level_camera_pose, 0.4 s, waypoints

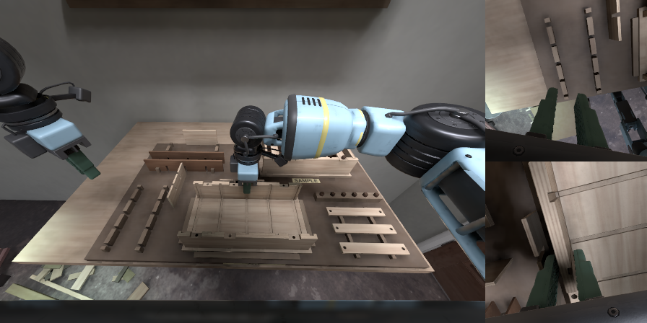R 13 400 296, 0 100 -1, -2 -1 -100, 20. L -338 262 236, 0 100 -1, 90 0 -44, 22. Base. Head 0 45. Camera 1369, 0 71 71, 100 0 0
R503600324500600499498499400020 L416566309500600499590500456022 B500500500 E500500

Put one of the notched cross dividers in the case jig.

R503599324501600499498499400022 L416565309 E501500
